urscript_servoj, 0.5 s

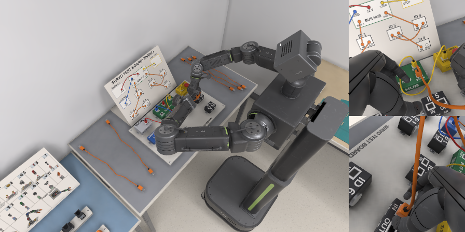R joints 69 19 -96 61 104 -65 -51, 510 -65 846, -22 -27 -94, -4 96 -27, 19, tips 13 17 104, 13 61 105, 6 36 62, -8 34 55, -18 33 50. L joints 87 46 -114 116 33 -43 112, 503 83 946, -2 -45 -89, -100 -6 5, 21, tips 12 -16 104, 13 -63 105, 5 -36 63, -8 -34 55, -18 -33 50. Torso joints 789. Base. Camera -21 725 2067, 37 -40 -84, -75 -66 -2
servoj([1.2095, 0.3364, -1.6671, 1.0701, 1.8170, -1.1324, -0.8935]) # right
rq_move(196) # right
set_thumb([0.013, 0.017, 0.104]) # right
set_index([0.013, 0.061, 0.105]) # right
set_middle([0.006, 0.036, 0.062]) # right
set_ring([-0.008, 0.034, 0.055]) # right
set_little([-0.018, 0.033, 0.050]) # right
servoj([1.5097, 0.8021, -1.9898, 2.0177, 0.5706, -0.7581, 1.9486]) # left
rq_move(188) # left
set_thumb([0.012, -0.016, 0.104]) # left
set_index([0.013, -0.063, 0.105]) # left
set_middle([0.005, -0.036, 0.063]) # left
set_ring([-0.008, -0.034, 0.055]) # left
set_little([-0.018, -0.033, 0.050]) # left
set_torso([0.789])
set_base([0.000, 0.000, 0.0000])

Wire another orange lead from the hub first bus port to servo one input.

servoj([1.3299, 0.4248, -1.6826, 1.1869, 1.8603, -1.1187, -0.6711]) # right
rq_move(195) # right
set_thumb([0.013, 0.018, 0.105]) # right
set_index([0.013, 0.062, 0.106]) # right
set_middle([0.005, 0.037, 0.062]) # right
set_ring([-0.008, 0.034, 0.056]) # right
set_little([-0.017, 0.033, 0.050]) # right
servoj([1.7632, 0.6022, -2.0067, 1.9136, 0.9854, -0.6303, 1.6331]) # left
rq_move(186) # left
set_thumb([0.012, -0.015, 0.104]) # left
set_base([0.000, 0.000, 0.0001])
